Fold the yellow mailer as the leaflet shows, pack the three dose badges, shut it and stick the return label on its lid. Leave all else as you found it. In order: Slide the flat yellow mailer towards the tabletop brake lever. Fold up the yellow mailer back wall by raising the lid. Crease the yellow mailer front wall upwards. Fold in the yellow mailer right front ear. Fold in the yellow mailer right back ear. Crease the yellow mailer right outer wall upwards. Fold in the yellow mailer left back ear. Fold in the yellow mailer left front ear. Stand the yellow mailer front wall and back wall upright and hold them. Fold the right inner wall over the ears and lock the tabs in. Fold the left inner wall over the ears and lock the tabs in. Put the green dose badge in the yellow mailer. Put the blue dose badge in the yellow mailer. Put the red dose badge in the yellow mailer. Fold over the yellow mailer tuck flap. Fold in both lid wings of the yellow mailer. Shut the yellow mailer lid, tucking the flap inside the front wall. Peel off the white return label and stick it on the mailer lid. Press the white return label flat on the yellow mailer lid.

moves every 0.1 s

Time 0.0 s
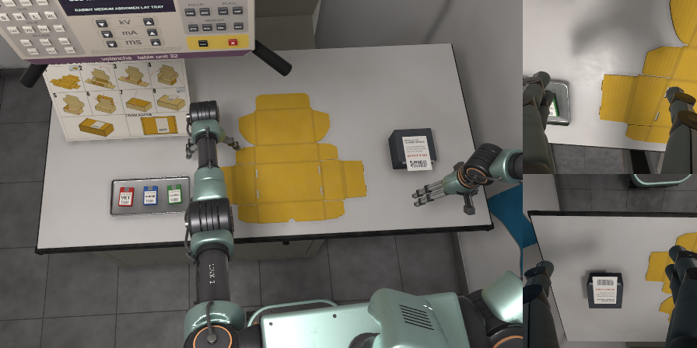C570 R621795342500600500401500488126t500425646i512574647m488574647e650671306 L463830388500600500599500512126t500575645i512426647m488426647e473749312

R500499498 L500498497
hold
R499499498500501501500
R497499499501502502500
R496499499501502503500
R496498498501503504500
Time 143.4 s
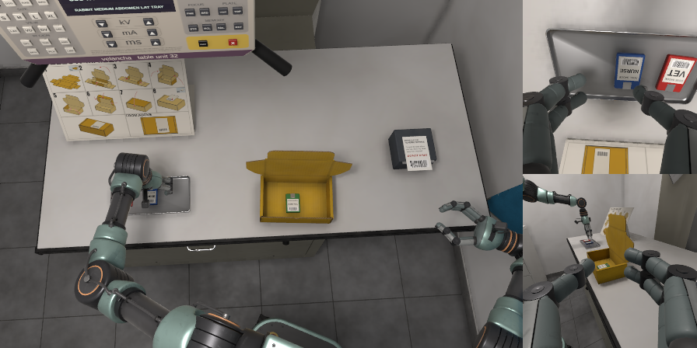C570 R620799328407500537537501593033t500474646i512524647m488524647e630772246 L418837359503600507400503495053t500536646i512466647m488466646e416758278

L482501499501499500500
hold
hold
hold
hold
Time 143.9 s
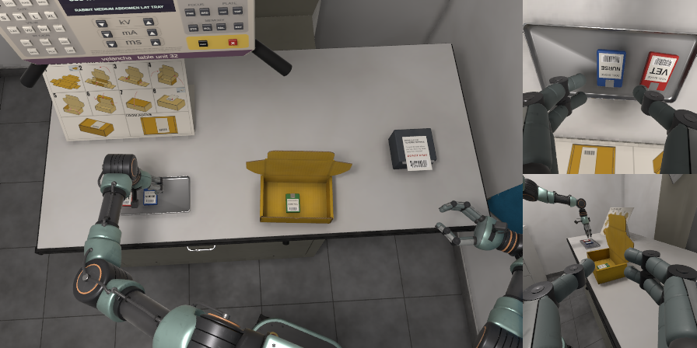C570 R621799328407500537537501593033t500474646i512524647m488524647e630772246 L413838359503600507400504494053t500536646i512465647m488466646e416757278

hold
L502498499
hold
L502498498
hold
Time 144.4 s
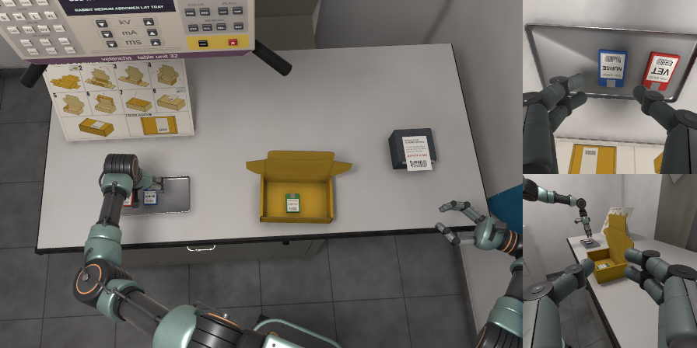C570 R620799328407500537537501593033t500474646i512524647m488524647e630772246 L414837359503600507400504494053t500536646i512465647m488466646e416757278

hold
L500512499
L499525499
L500528499
L500523499
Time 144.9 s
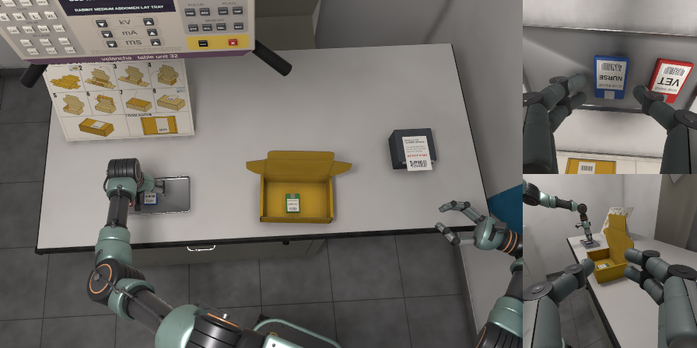C570 R620799328407501537537501593033t500474646i512524647m488524647e630772246 L413847359503600507400504494053t500536646i512465647m488466646e421763280

L501518498
L501514498
L501507499
hold
hold
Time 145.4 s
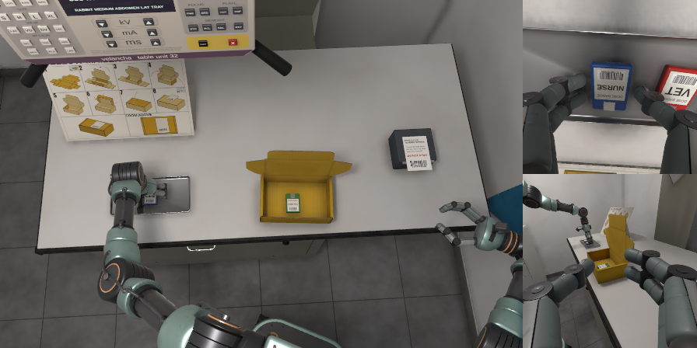C570 R621799328407500537537501593033t500474646i512524647m488524647e630772246 L413852359502600508400503494053t500535645i512465647m488466646e425767281

hold
Lt500495500i500505500m500505500
L500501498
Li500505500
Lt500495500i500505500m500505500
Lt500495500i500505500m500505500
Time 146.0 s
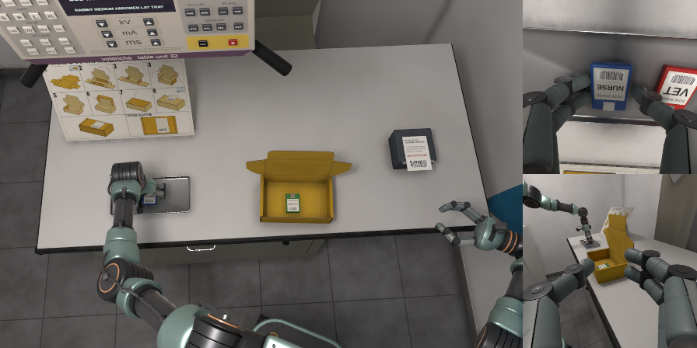C570 R621799328407500537537501593033t500474646i512524647m488524647e630771246 L413852359502600508400502494045t500533646i512471647m488471646e425767281

Lt500495500i500505500m500505500
Lt500499500i500505500m500505500
Lt500497500i500501500m500501500
Lt500492498i500504499m500503499
Lt500487497i500506498m500506498
Lt500487497i500507498m500507498
Li500508498m500508498
L501497498
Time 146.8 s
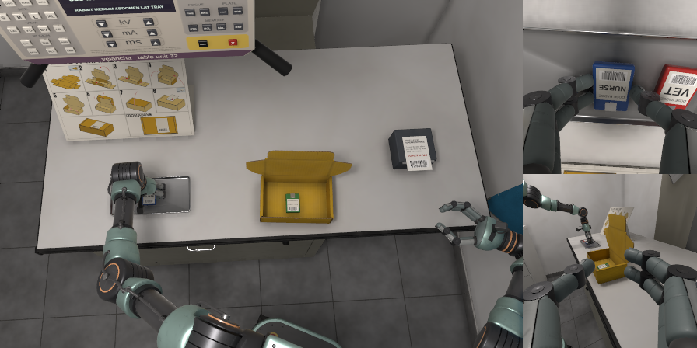C570 R621799328407500537537501593033t500474646i512524647m488524647e630771246 L413852359502600508400503494040t500531645i512474647m488474646e425767281

L501490498
L500479499
L500470499
L500465498
L500463498
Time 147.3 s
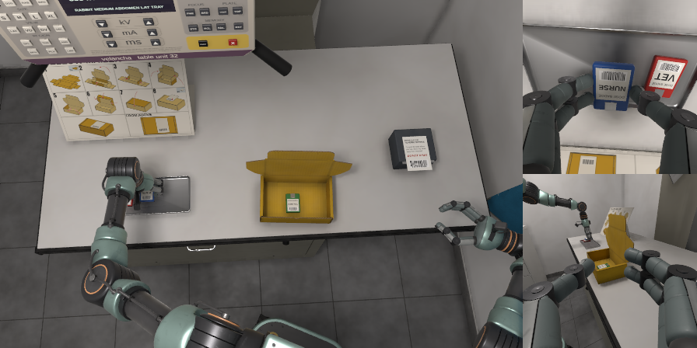C570 R620799328407500537537501593033t500474646i512524647m488524647e630772246 L413841359503600508400503494039t500531645i512474647m488474646e417759278

L512471498
L533485497500501500500
L548494495
L552497494499501500500
L551496495
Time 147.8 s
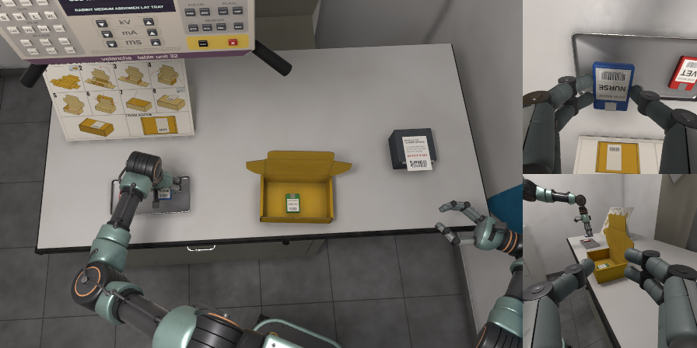C570 R620799328407500537537501593033t500474646i512524647m488524647e630771246 L431833358502600507400503496039t500531645i512474647m488474646e416758277

L551496496500501499500
L551497495
L552497495500501500500
L551497495500502500500
L552497495
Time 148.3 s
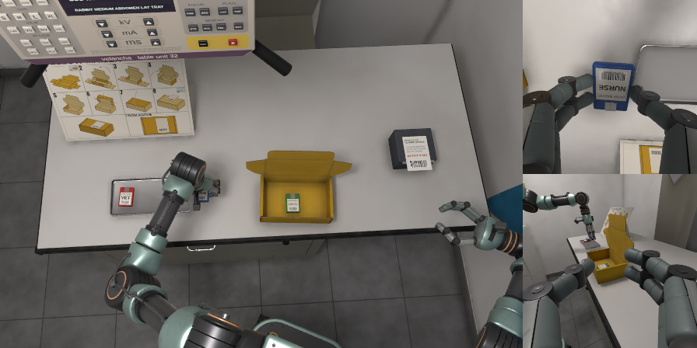C570 R620799328407500537537501593033t500474646i512524647m488524647e630772246 L459832356503600507400503498039t500531645i512474647m488474646e430774277

L551497495
L550496495500501500500
L551497495
L550498496500501500500
L550498496
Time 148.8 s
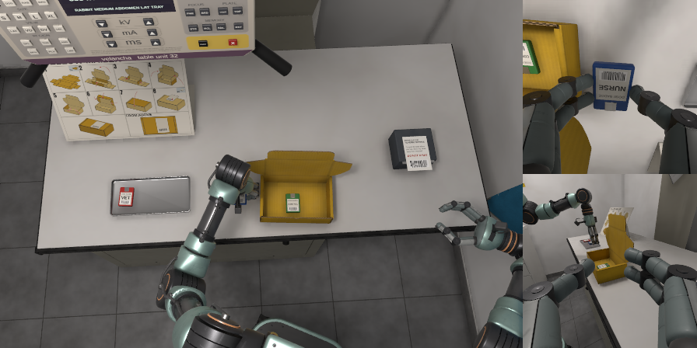C570 R621799328407500537537501593033t500474646i512524647m488524647e630772246 L487831354503600507400503499039t500531645i512474647m488474646e455788278

L552499497
L551500498
L550501499
L550502499
L551502499
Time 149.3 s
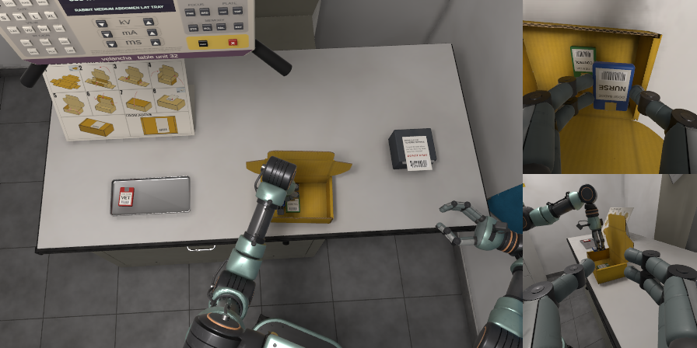C570 R621799328407500537537501593033t500474646i512524647m488524647e630772246 L516831353503600507400503500039t500531645i512474647m488474646e485792277

L538501499
L518499499
L502499499
hold
hold
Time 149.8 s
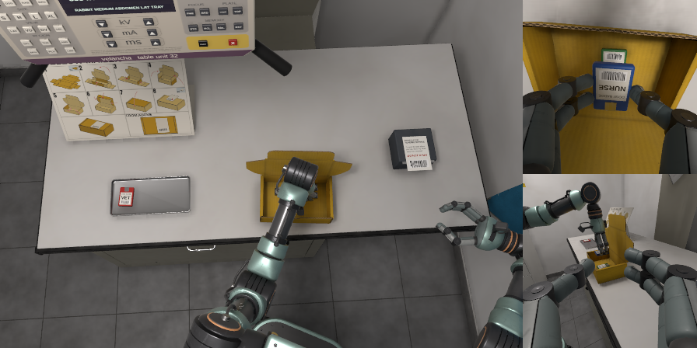C570 R621799328407500537537501593033t500474646i512524647m488524647e630772246 L526832353503600507400503500039t500531645i512474647m488474646e495790277

hold
hold
L498500500
hold
hold
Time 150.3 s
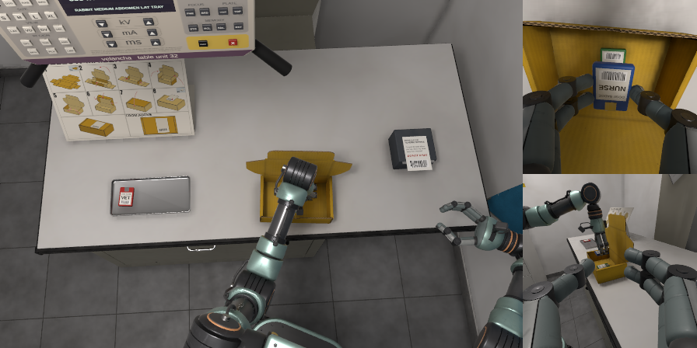C570 R621799328407500537537501593033t500474646i512524647m488524647e630772246 L526832353503600507400503500039t500531645i512474647m488474646e494790277

hold
hold
L499515499
L499531499
L499535499
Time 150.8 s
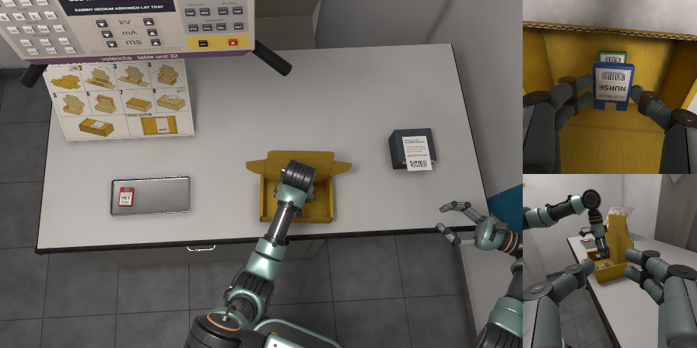C570 R621799328407500537537501593033t500474646i512524647m488524647e630772246 L526839353503600507400503500039t500531645i512474647m488474646e494791276

L499530500
L499523499
L500514499
L500506499
L500501499
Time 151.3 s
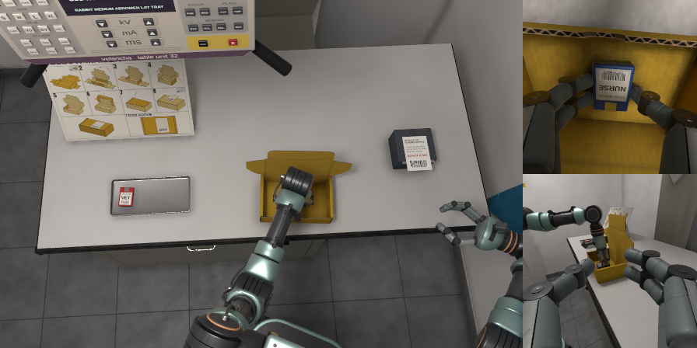C570 R621799328407500537537501593033t500474646i512524647m488524647e630772246 L526850354503600507400503500039t500531645i512474647m488474646e493791276

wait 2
Lt500492498i500506498m500506498
Lt500497500i500502500m500502500
Lt500501500i500499500m500499500
Lt500502500i500498500m500498500
Lt500503500i500497500m500497500
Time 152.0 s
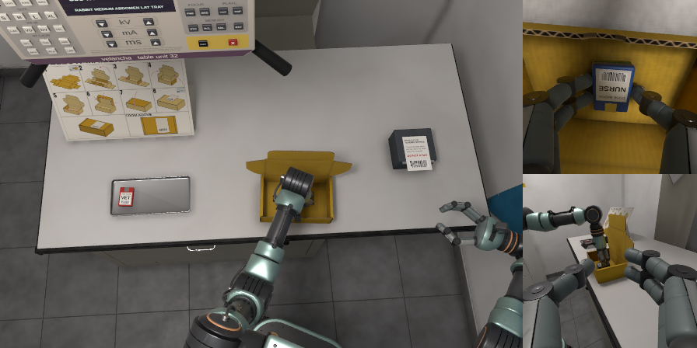C570 R621799328407500537537501593033t500474646i512524647m488524647e630772246 L526850353503600507400503500043t500533645i512473647m488472646e493791276

Lt500504500i500496500m500496500
Lt500505500i500493500m500494500
Lt500501500
Lm500496500
Lt500499500
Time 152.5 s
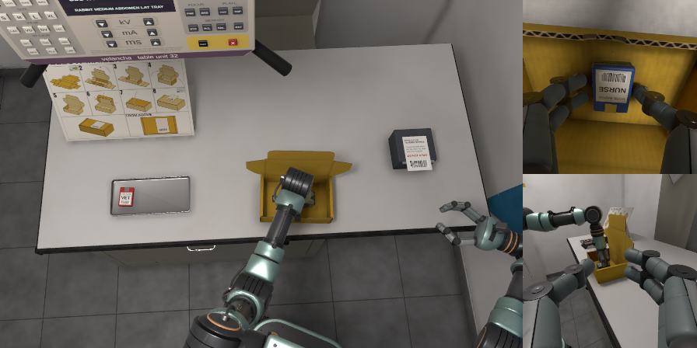C570 R621799328407500537537501593033t500474646i512524647m488524647e630772246 L526850353503600507400503500053t500536645i512466646m488466646e493791275

L499497499
L499485500
L498471500
L495462499
L489461499
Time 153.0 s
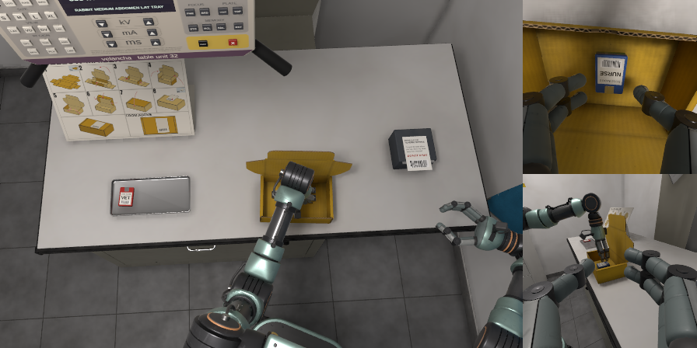C570 R621799328407500537537501593033t500474646i512524647m488524647e630772246 L524837353503600507400503500053t500536645i512466646m488466646e493791276

L475470499
L461484499
L454493499
L453496500
L452497500
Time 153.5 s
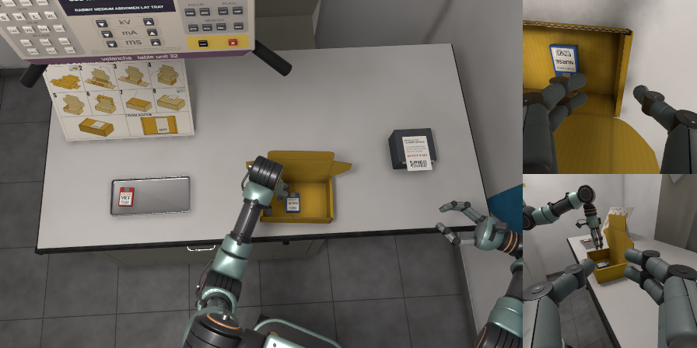C570 R621799328407500537537501593033t500474646i512524647m488524647e630772246 L503831353503600507400503500053t500536645i512466646m488466646e474792277

L453498499
L451500500
L451501501
L451502501
L449503502500501500500
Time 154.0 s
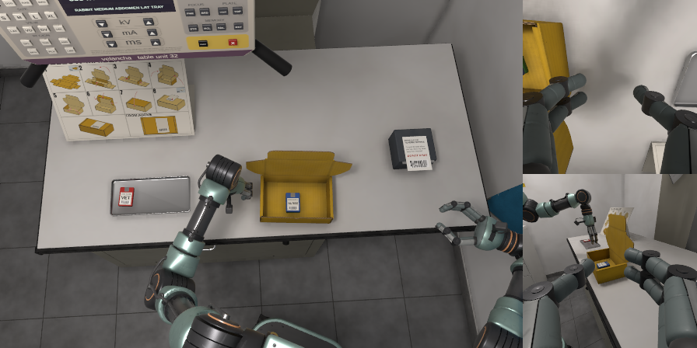C570 R621799328407500537537501593033t500474646i512524647m488524647e630772246 L476831354503600507400503500053t500536645i512466646m488466646e446785277

L449503502
L451503501
L451503501
L450503501
L451502501
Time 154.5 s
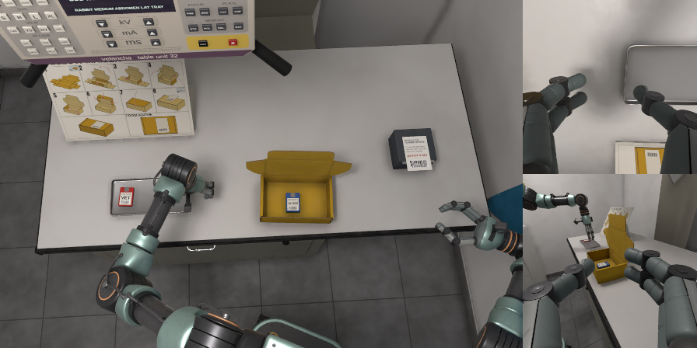C570 R621799328407500537537501593033t500474646i512524647m488524647e630772246 L448834356503600507400503500053t500536645i512466646m488466646e424769276

L451502501
L450503502
L451503502
L450502501
L451502501
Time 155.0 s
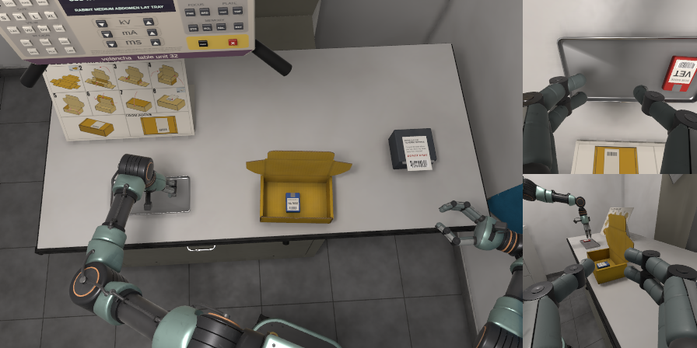C570 R620799328407500537537501593033t500474646i512524647m488524647e630772246 L421836357504600507400504501053t500536645i512466646m488466646e414756276

L451502501
L451502501
L450502501
L455502501
L473501500
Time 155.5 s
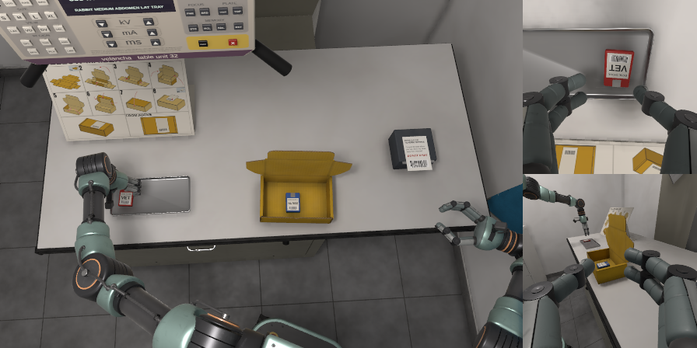C570 R620799328407501537537501593033t500474646i512524647m488524647e630772246 L395837359504600507400504500053t500536645i512466646m488466646e416755281

hold
hold
hold
hold
hold
L501498498
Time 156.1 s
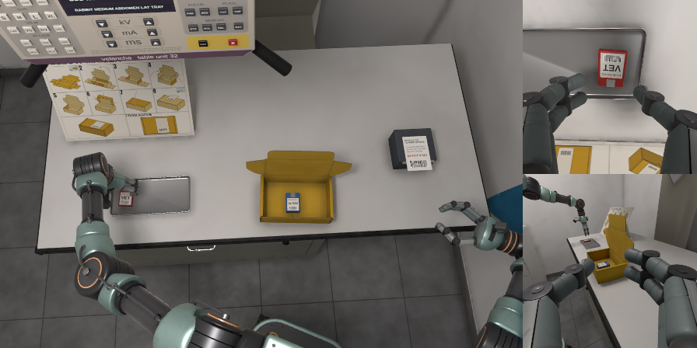C570 R620799328407500537537501593033t500474646i512524647m488524647e630772246 L395838359503600507400503501053t500536645i512466646m488466646e417755282

L502498498
hold
L501498498
hold
hold
L500512498500501500500
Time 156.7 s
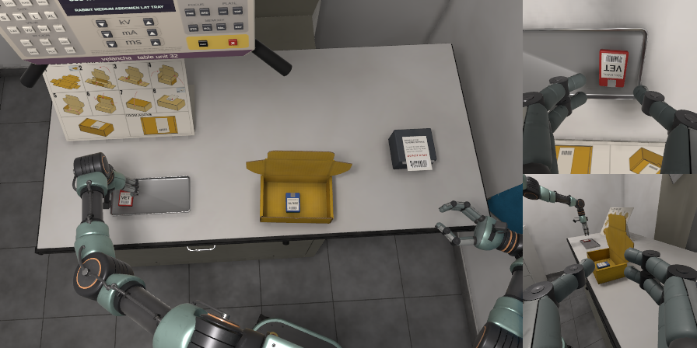C570 R620799328407500537537501593033t500474646i512524647m488524647e630772246 L395837358503600507400503501053t500536645i512466646m488466646e416755282

L500525498
L501527499
L500522500
L501518499
L501513498
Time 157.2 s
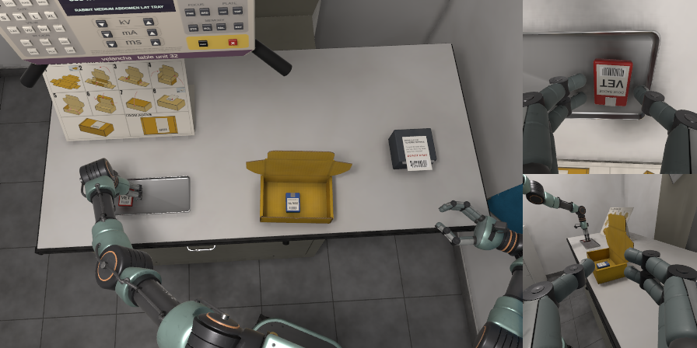C570 R620799328407501537537501593033t500474646i512524647m488524647e630772246 L395851358504600506400504501053t500536645i512466646m488466646e425762288

L500507498
hold
hold
hold
Lt500497500i500504500m500504500
Lt500496500i500505500m500505500
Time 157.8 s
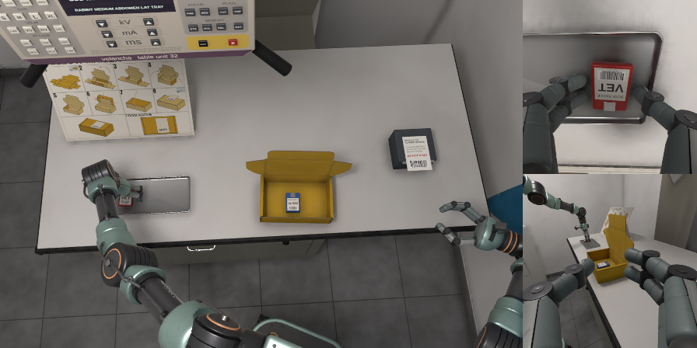C570 R621799328407500537537501593033t500474646i512524647m488524647e630771246 L395852358503600507400503501052t500535645i512466646m488466646e427762290

Li500505500
Lt500496500i500505500m500505500
Lt500496500i500505500m500505500
Lt500496500i500505500
Lt500501500i500505500m500505500
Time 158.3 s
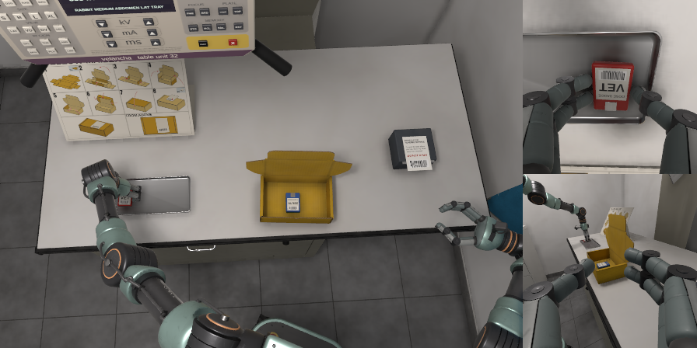C570 R621799328407500537537501593033t500474646i512524647m488524647e630771246 L394852358503600507400503501042t500533645i512473647m488474647e427762290

Li500501500m500500501
Lt500496499i500502499m500502499
Lt500490499i500505499m500505499
Lt500488498i500507498m500508498
Lm500507498
L502499498t500489498i500508498m500508498
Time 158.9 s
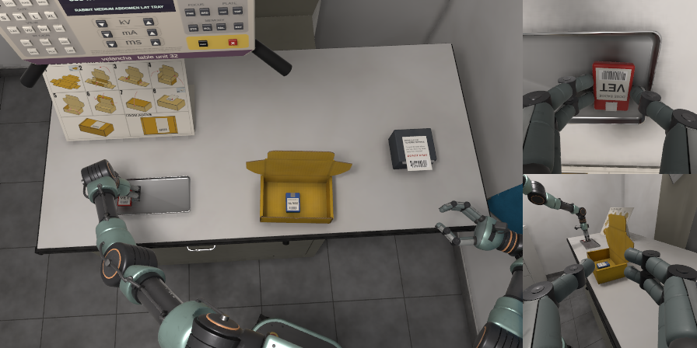C570 R620799328407500537537501593033t500474646i512524647m488524647e630771246 L394852358503600507400503501040t500531645i512474646m488475646e427762290

L502493498
L501484498
L500473498
L501467498
L501464498
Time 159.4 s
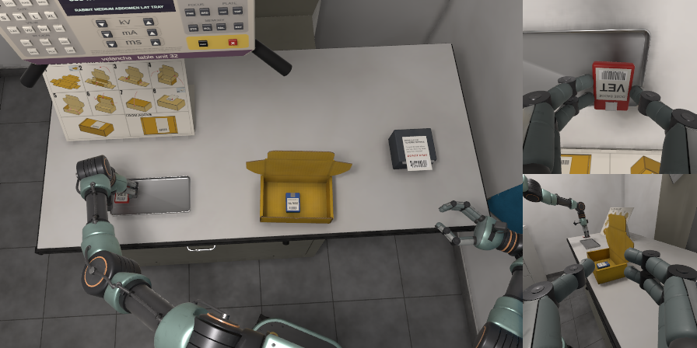C570 R620799328407500537537501593033t500474646i512524647m488524647e630772246 L395841358503600507400503501039t500531645i512474646m488475646e419758283

L504466499
L522477498
L541491496
L550496496
L551497496
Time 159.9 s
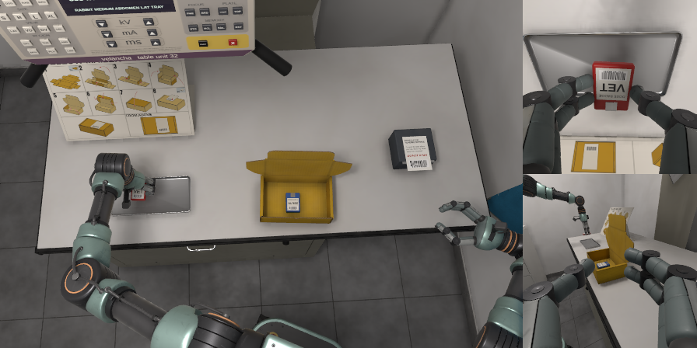C570 R620799328407500537537501593033t500474646i512524647m488524647e630771246 L412833357503600507400503501039t500531645i512474646m488475646e412751277

L550497496
L550497496
L550497496
L549497496
L550497497
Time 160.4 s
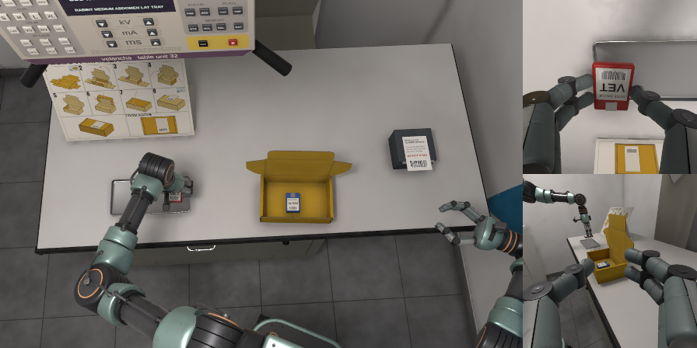C570 R620799328407500537537501593033t500474646i512524647m488524647e630772246 L440832356503600507400503501039t500531645i512474646m488475646e416759276

L549497497
L549497496
L550497496500499500500
L550498496
L549498496
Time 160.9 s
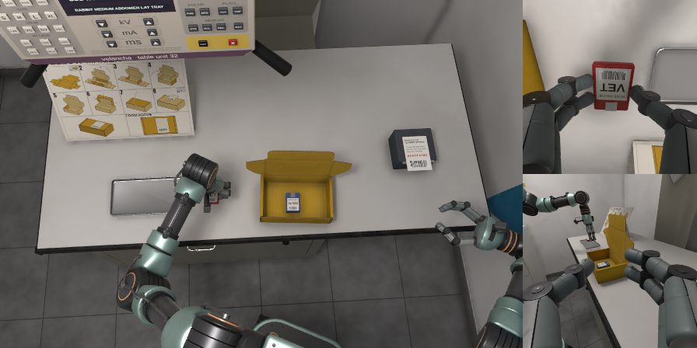C570 R621799328407500537537501593033t500474646i512524647m488524647e630772246 L467831354503600507400503500039t500531645i512474646m488475646e433777277

L549497497
L550497497
L549498497
L550498496
L549499497
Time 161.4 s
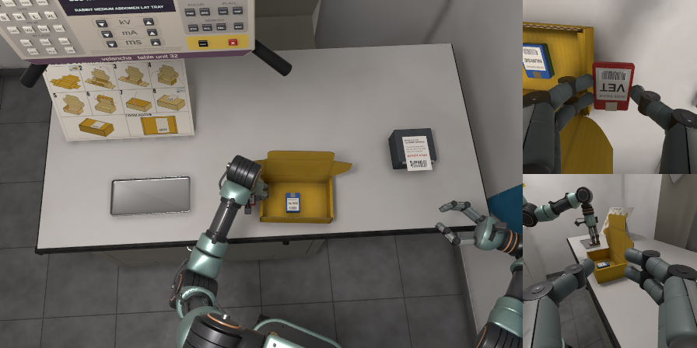C570 R621799328407500537537501593033t500474646i512524647m488524647e630772246 L494831353503600507400503500039t500531645i512474646m488475646e459789277

L550500498
L549501499
L548502499
L549502500
L546501500
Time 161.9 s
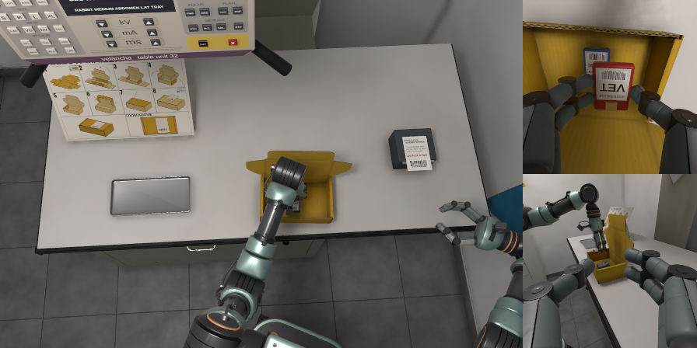C570 R621799328407500537537501593033t500474646i512524647m488524647e630772246 L521832353503600506400503500039t500531645i512474646m488475646e488791277

L527500499
L509499499
hold
L498499499
hold
